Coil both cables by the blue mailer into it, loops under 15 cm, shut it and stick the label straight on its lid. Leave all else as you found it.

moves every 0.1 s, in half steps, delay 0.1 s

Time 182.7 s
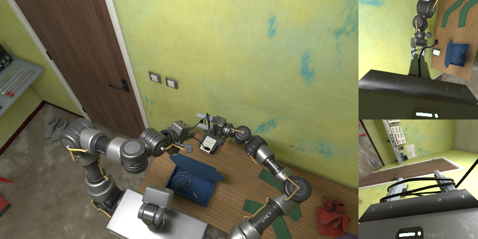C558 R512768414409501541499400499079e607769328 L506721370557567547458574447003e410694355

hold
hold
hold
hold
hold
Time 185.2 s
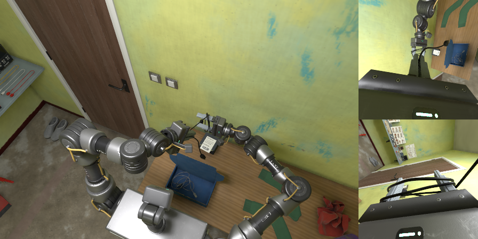C558 R512768414409501541499400499079e607769328 L506721370557567547458574447003e410694355

hold
hold
L500500500500500500500
hold
L499498498
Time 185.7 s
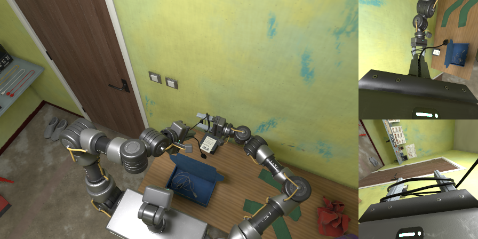C558 R512768414409501541499400499079e607769328 L506722370557567548458574447003e410694355

hold
hold
L500500500500500500500
hold
hold
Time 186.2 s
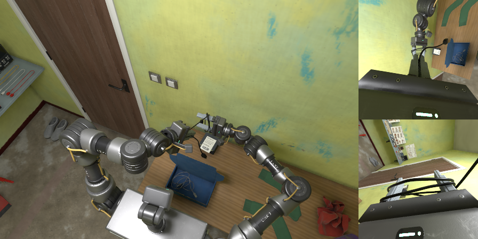C558 R512768414409501541499400500079e607769328 L506722370557567549458574448003e410694355

hold
L500500500500500500500
hold
hold
hold
hold
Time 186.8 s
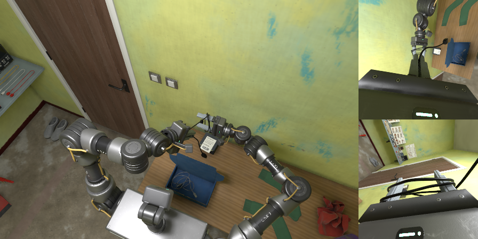C558 R512768414409501541499400500079e607769328 L506722370557567549457574448003e410694355

L499498498500500500510
L499498498500500500505
L499500498500500500524
hold
hold
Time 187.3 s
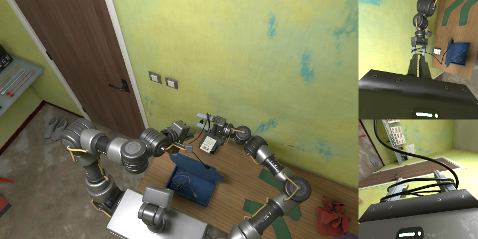C558 R512768414409501541499400500079e607769328 L506722370557567549457574448007e410694354

hold
hold
hold
L499496498499500498519
L502492491497500497500
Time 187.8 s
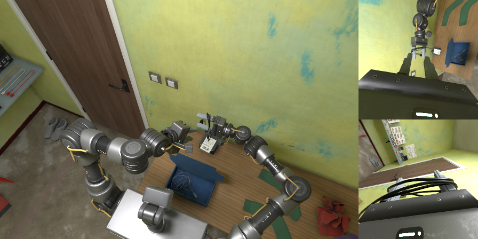C558 R512768414409501541500400500079e607769328 L506722370557567548457574448038e410694355

L501490489497502497500
hold
L496494493
L489490491
L481478485
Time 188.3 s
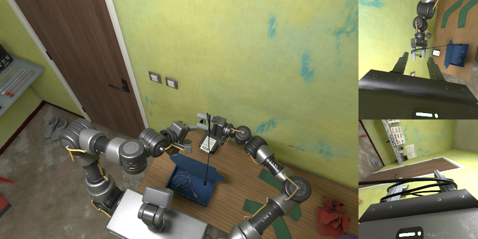C558 R512768414409501541500400500079e607769328 L506720368558566547458574447050e409694354

L472468477
L467462472
L464462471
L470468475e491496484
L479476483e498498494
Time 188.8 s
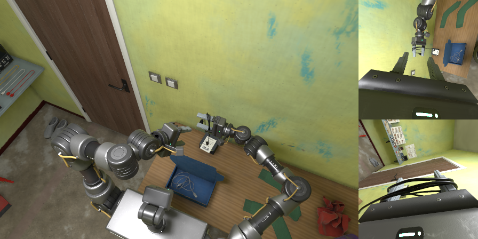C558 R512768414409501541500400500079e607769328 L499713363558566547458574447050e405693349

L490486493e504500501
hold
L500498500
hold
hold
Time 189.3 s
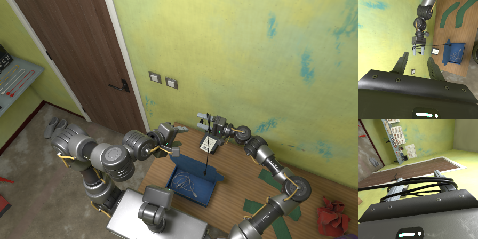C558 R512768414409501541500400500079e607769328 L497710361558566547458574447050e405693348

hold
hold
hold
hold
hold
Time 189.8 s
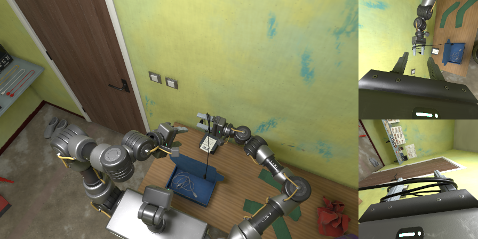C558 R512768414409501541500400500079e607769328 L497710361558566547458574447050e405693348

hold
hold
hold
hold
hold
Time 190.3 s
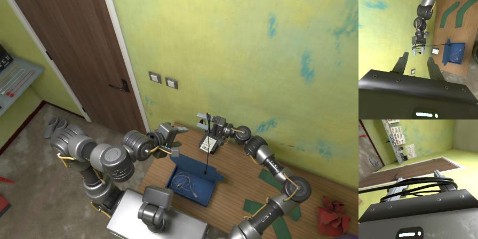C558 R512768414409501541500400500079e607769328 L497710361558566547458574447050e405693348

hold
hold
hold
hold
hold
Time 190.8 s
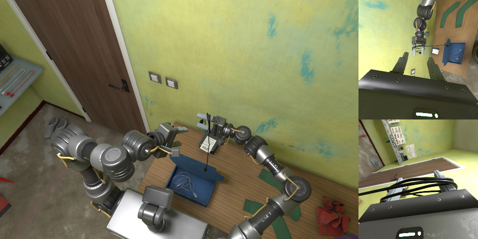C558 R512768414409501541500400500079e607769328 L497710361558566547458574447050e405693348

hold
hold
hold
hold
hold
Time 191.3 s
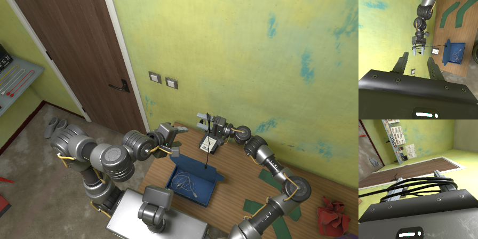C558 R512768414409501541500400500079e607769328 L497710361558566547458574447050e405693348

hold
hold
hold
hold
hold
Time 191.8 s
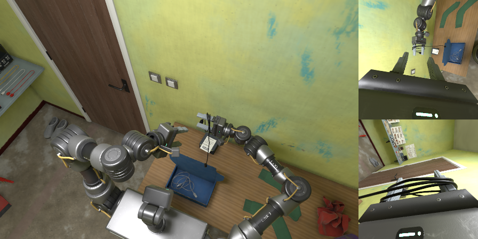C558 R512768414409501541500400500079e607769328 L497710361558566547458574447050e405693348

hold
hold
hold
hold
hold
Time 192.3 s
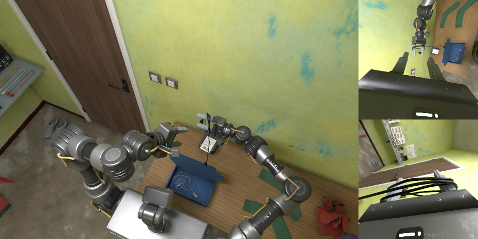C558 R512768414409501541500400500079e607769328 L497710361558566547458574447050e405693348

hold
hold
hold
hold
hold
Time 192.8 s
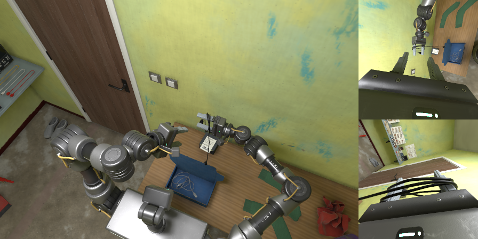C558 R512768414409501541500400500079e607769328 L497710361558566547458574447050e405693348

hold
hold
hold
hold
hold
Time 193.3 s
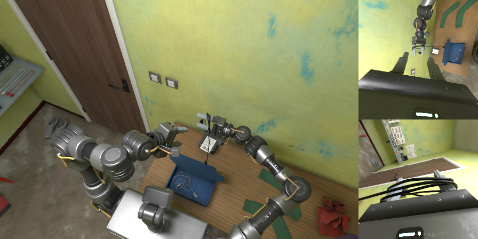C558 R512768414409501541500400500079e607769328 L497710361558566547458574447050e405693348

R498494499 L499506502488500495500e486506517
R497486497 L499514502473502487503e469512538
R496474493 L496526507450504477500e450530585
R494464493 L493536510433506469504
R491458492 L490540517417508464500
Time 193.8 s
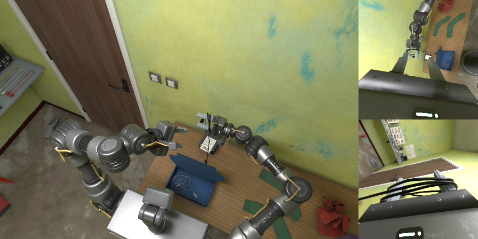C558 R512765413409500541500400500079e607768328 L497713361565569532464565433054e400695355

R490454493 L490540517409508460500
R493452490 L490538517407508458500
R494452487 L492536515407508458504
R495450483 L491532513407510458500
R493450483 L489528514407510458500e452682608
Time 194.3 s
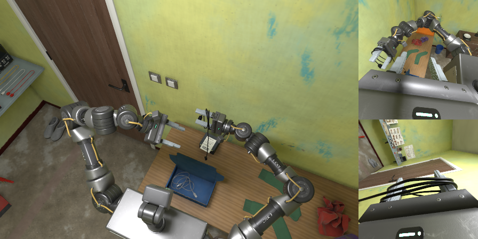C558 R510754411409501541499400501079e607762326 L495723366586548482473513405058e388722395

R493448483 L488530516406508463500
R494452485 L486532523406504471500
R493446483 L487540527407500487500
R493442481 L492546529406498506503
R492438479 L494552529407500525500
